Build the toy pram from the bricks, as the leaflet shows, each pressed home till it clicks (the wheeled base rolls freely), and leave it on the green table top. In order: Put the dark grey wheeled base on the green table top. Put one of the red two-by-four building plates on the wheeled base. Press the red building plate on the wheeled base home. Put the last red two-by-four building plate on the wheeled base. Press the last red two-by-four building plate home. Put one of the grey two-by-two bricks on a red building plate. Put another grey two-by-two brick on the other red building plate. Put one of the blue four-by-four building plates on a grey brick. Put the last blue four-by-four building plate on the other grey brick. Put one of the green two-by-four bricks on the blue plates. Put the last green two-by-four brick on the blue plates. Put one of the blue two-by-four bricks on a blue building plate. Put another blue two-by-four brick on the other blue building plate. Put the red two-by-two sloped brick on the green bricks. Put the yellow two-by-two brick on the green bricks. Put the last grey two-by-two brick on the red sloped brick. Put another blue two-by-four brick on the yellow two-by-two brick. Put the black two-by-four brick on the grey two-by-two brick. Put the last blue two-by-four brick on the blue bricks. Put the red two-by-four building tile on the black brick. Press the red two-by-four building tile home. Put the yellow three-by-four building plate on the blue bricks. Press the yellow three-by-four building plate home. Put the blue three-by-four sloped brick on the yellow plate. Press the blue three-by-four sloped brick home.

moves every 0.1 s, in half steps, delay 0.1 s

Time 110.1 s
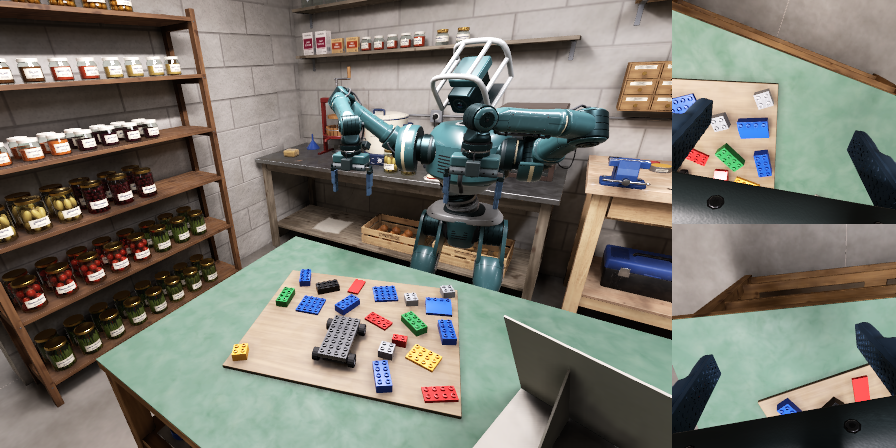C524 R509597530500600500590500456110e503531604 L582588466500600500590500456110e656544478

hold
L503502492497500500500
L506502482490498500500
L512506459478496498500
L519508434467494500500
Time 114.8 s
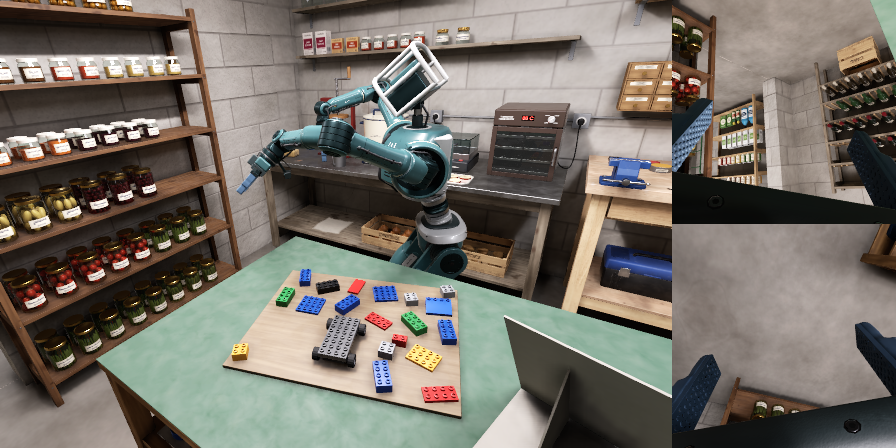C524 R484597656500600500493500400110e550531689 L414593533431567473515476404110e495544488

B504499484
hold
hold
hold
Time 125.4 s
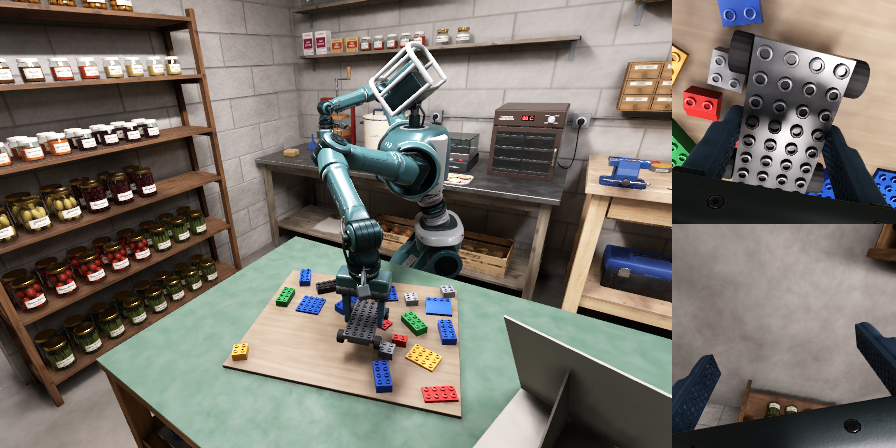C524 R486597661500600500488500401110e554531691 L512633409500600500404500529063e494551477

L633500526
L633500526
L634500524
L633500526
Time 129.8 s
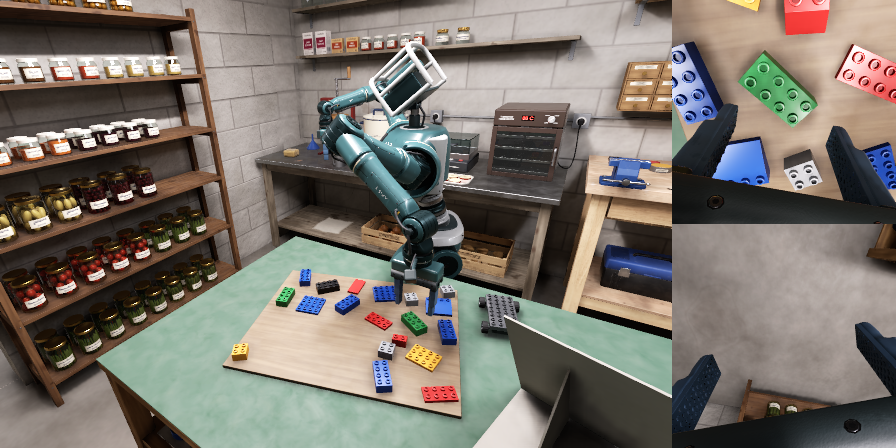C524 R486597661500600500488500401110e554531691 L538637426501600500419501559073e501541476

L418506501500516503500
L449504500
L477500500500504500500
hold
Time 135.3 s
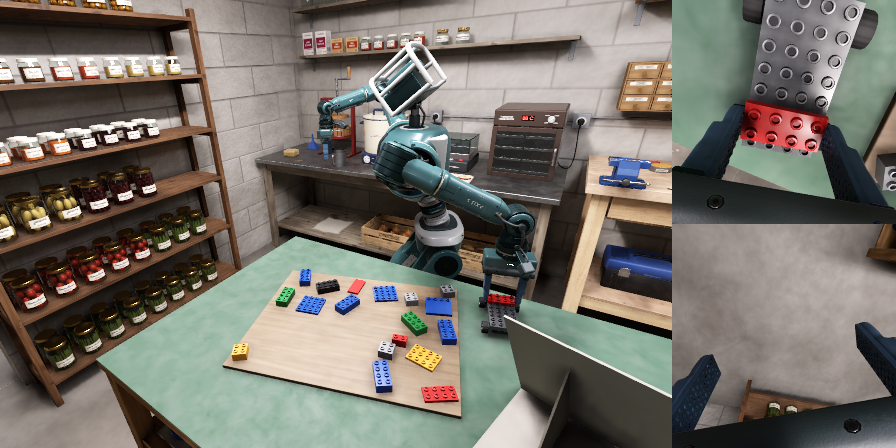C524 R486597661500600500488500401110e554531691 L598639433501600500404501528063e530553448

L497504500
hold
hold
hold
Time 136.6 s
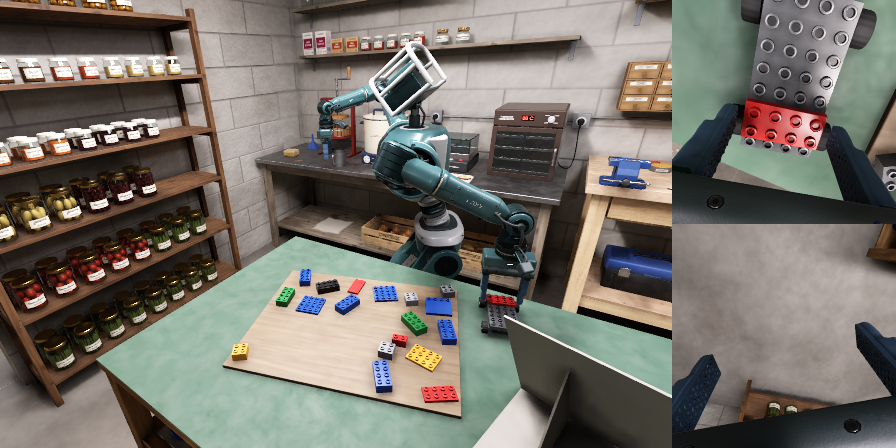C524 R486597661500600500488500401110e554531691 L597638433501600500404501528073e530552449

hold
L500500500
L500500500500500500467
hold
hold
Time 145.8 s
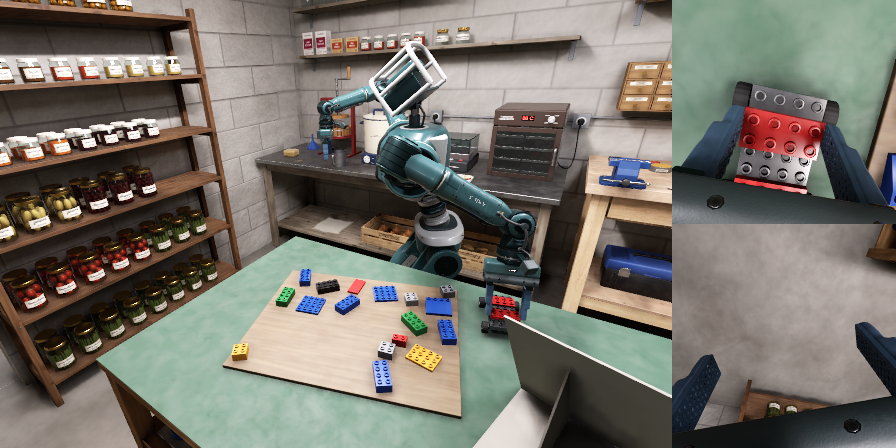C524 R486597661500600500488500401110e554531691 L593638417494596474404502529063e532550449

L497508500
L494508501
hold
hold
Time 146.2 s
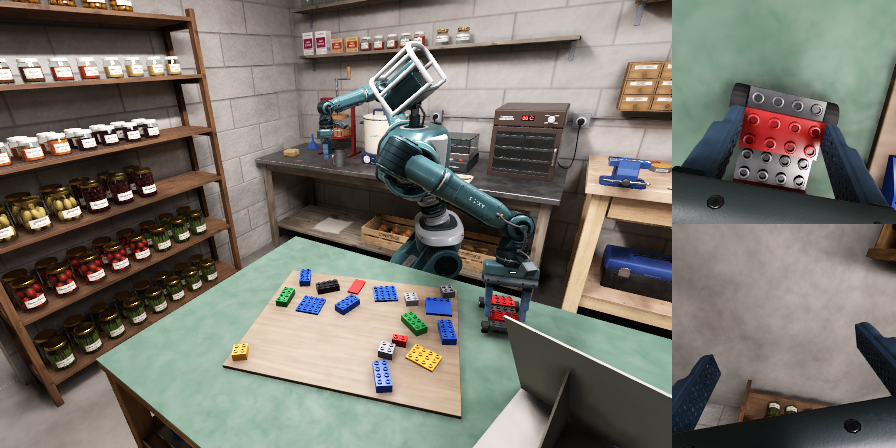C524 R486597661500600500488500401110e554531691 L592639417494596474404502529063e532550449

hold
L500502500
L500500500500500500510
hold
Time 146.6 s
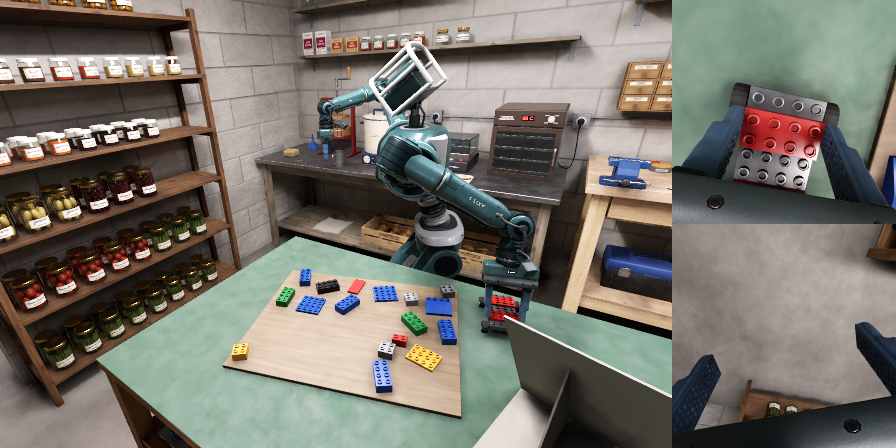C524 R486597661500600500488500401110e554531691 L592639417494596474404502529063e532550449

L501500498
hold
L502498501503500500500
L502494504515500497500
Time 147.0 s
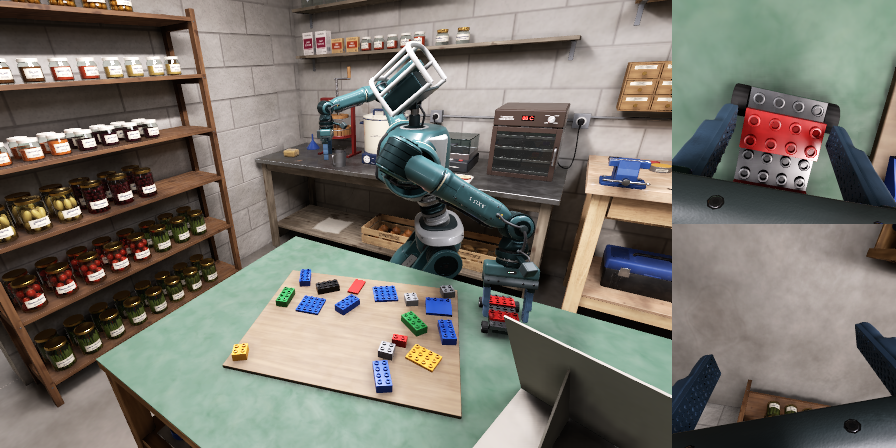C524 R486597661500600500488500401110e554531691 L592639417494596474404502529073e532550449

L501490506528500494500
L501488508535500492500
L504488508535500492500
L503492505523500493500
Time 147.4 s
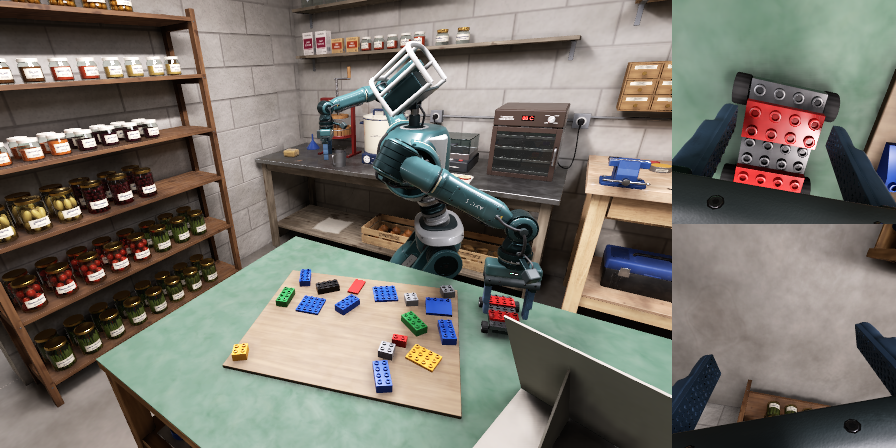C524 R486597661500600500488500401110e554531691 L593637418499600493404501529073e531551449

hold
hold
hold
L500500500500500500467
hold
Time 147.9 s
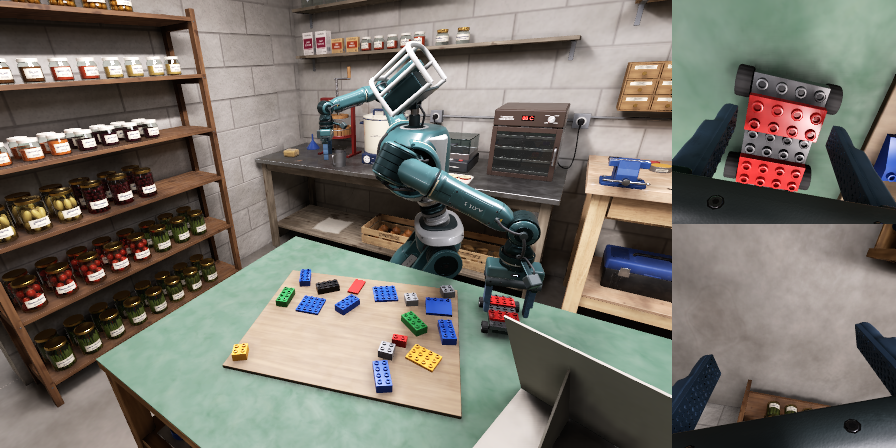C524 R486597661500600500488500401110e554531691 L593636418501600500404501529073e530553448

hold
hold
hold
hold
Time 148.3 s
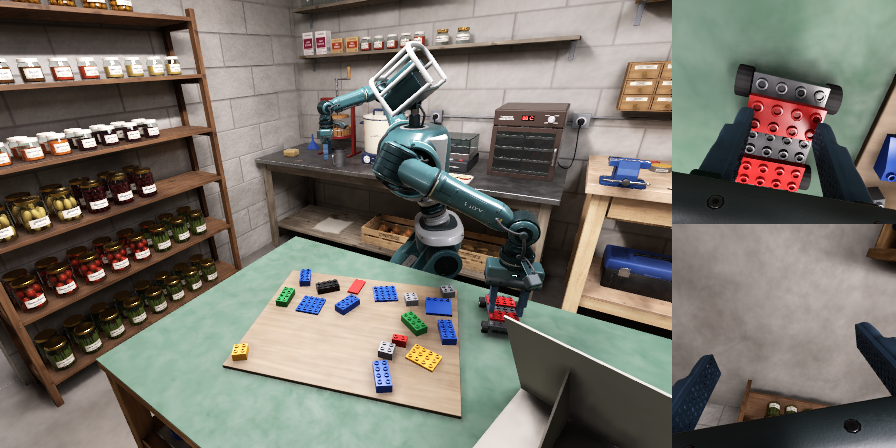C524 R486597661500600500488500401110e554531691 L593636418501600500404501529044e530553448

L500504500
L500510500
L500516500
L499520502502500501500
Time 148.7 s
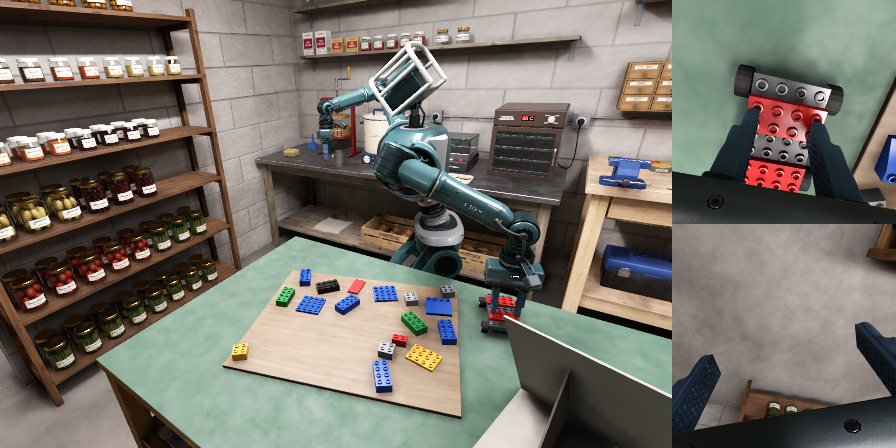C524 R486597661500600500488500401110e554531691 L593637418501600500404501529040e530553448

L499526502
L498534503
L498538503503500502500
L498534503
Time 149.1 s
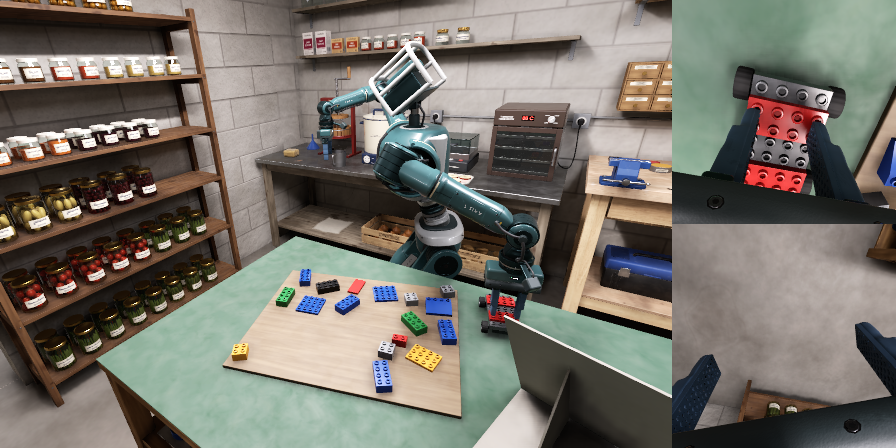C524 R486597662500600500488500401110e554531691 L593638418501600500404501529039e531554448

hold
hold
hold
hold
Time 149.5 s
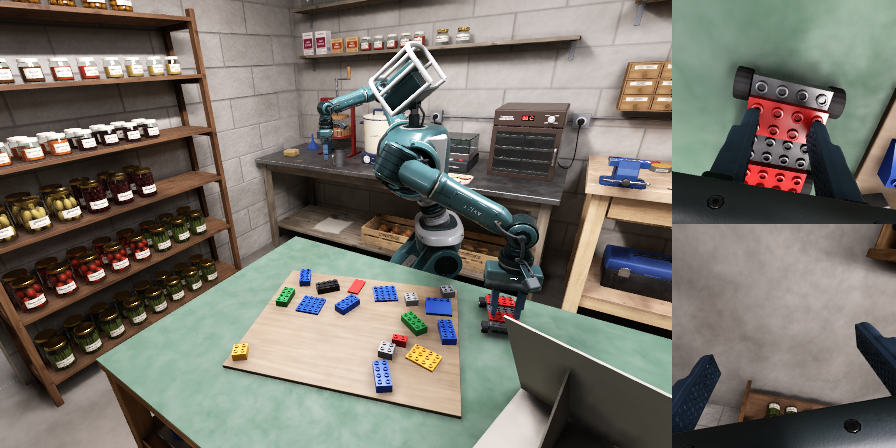C524 R486598662500600499488499401110e554531691 L593638418501600500404501529039e531554448

L499518502503500502500
L500502500500500503500
L498492499
L499482502
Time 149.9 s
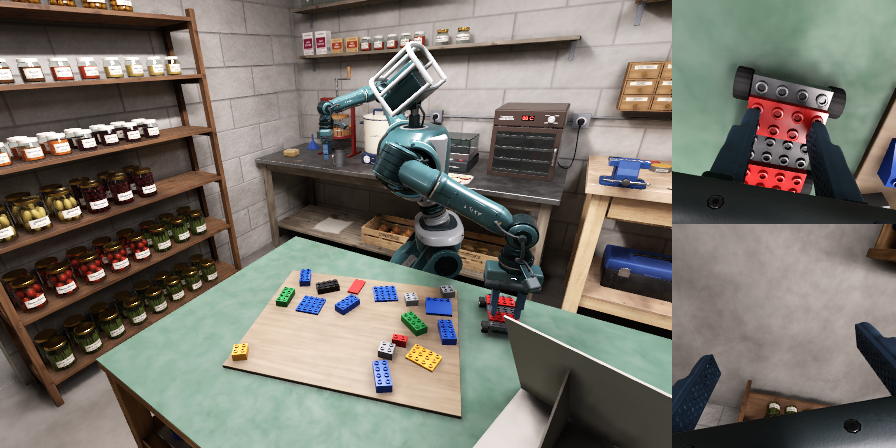C524 R486597661500600500488500401110e554531691 L593638418501600500404501529039e531553448

L493476509500496500500
L485478522500492500500
L469488542502486501500
L456496562502480501500
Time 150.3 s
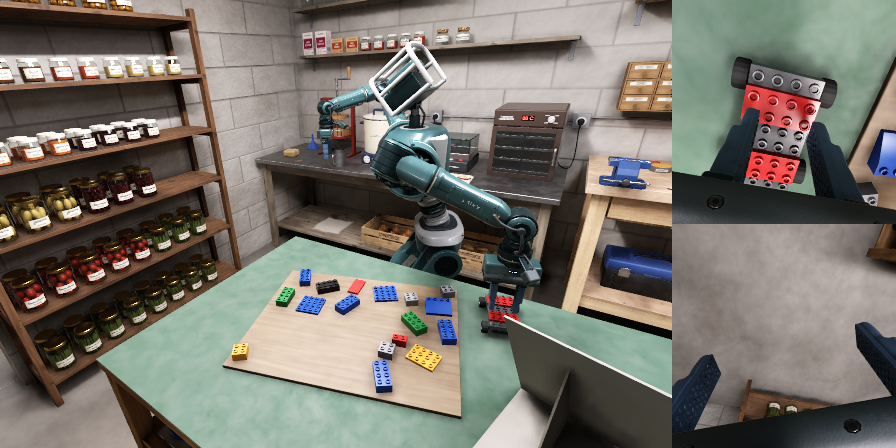C524 R486597661500600500488500401110e554531691 L591634420500600499404501526040e528551450

L443500582501476498500
L434500593501472498500
L435498592500470500500
L442500584502472501500
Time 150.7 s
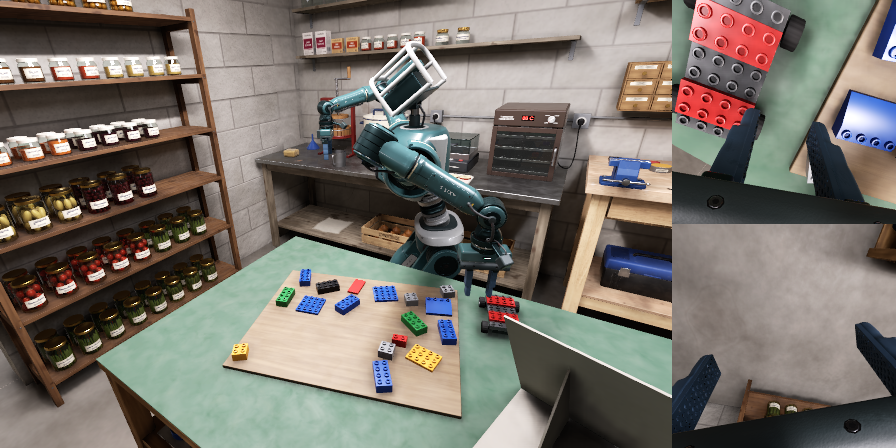C524 R486597661500600500488500401110e554531691 L580634436501600500400501510040e519543459

L456508565502480501500
L470514545502486501500
L485520522
L494520508
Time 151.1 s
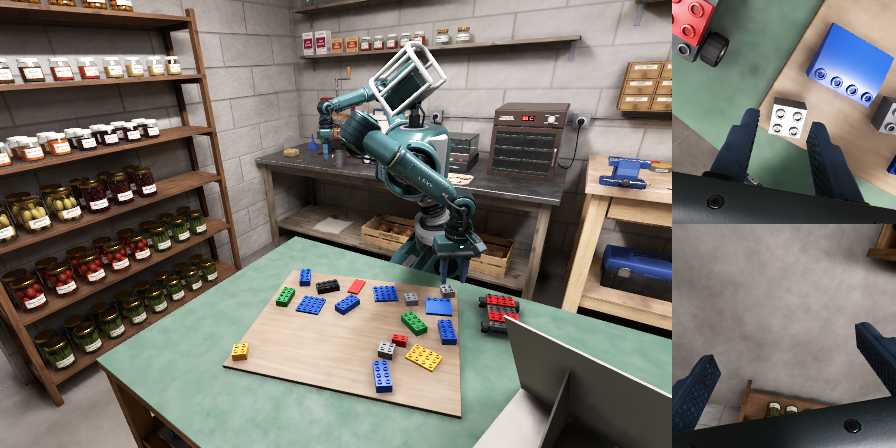C524 R486597661500600500488500401110e554531691 L571635450500600499400500494040e512538467

L499514502
hold
hold
hold
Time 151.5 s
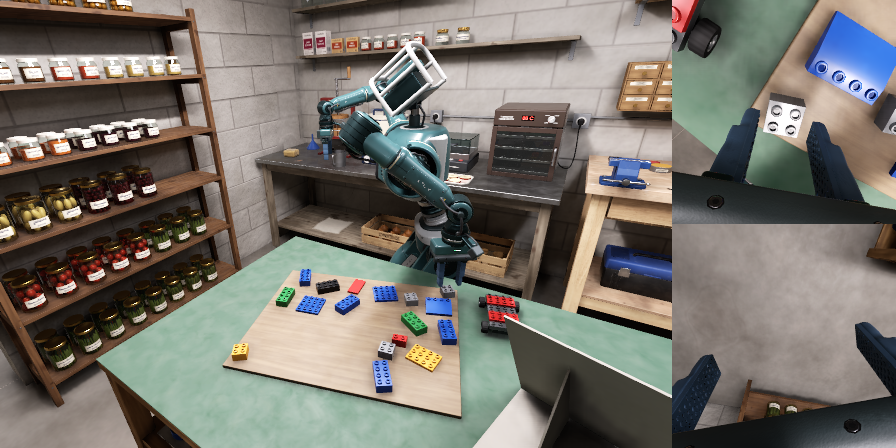C524 R486597661500600500488500401110e554531691 L570638451500600500400500493040e512538466

L499508502
L499516502
L499526502
L499530502
L499526502
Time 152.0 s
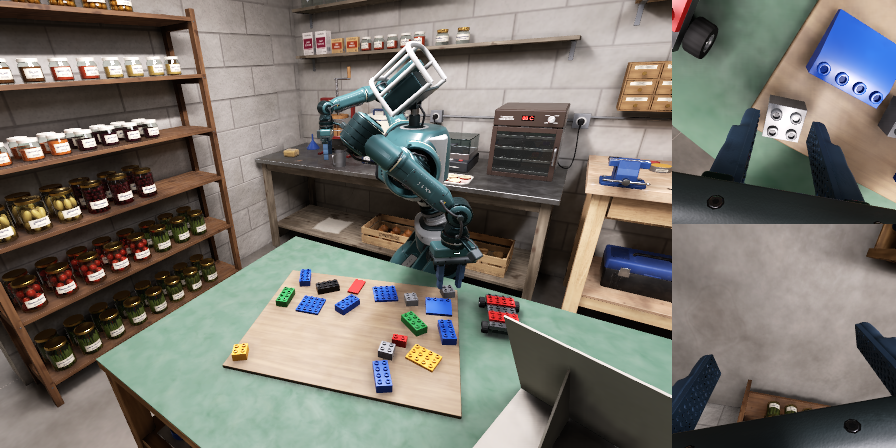C524 R486597661500600500488500401110e554531691 L570641451500600500400500493040e513539465

L500518500500500500480
hold
hold
hold
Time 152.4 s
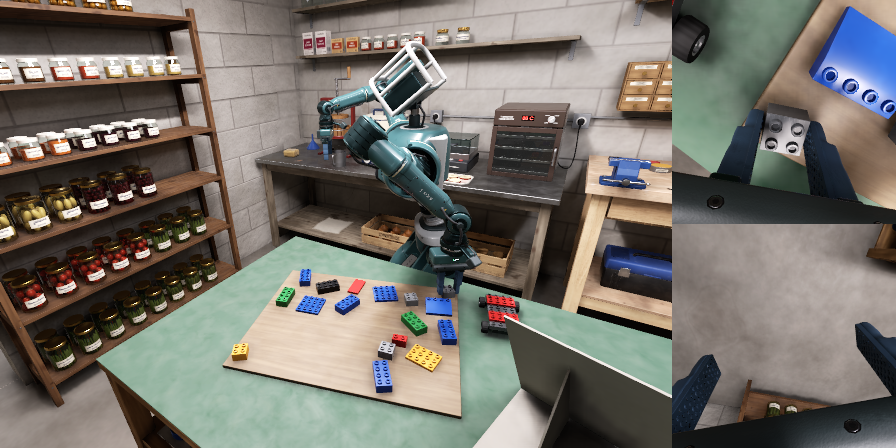C524 R486597661500600500488500401110e554531691 L570645451500600500400500493031e515540463

L500498500500500500490
L500486500500500500490
L500470500
L504450498
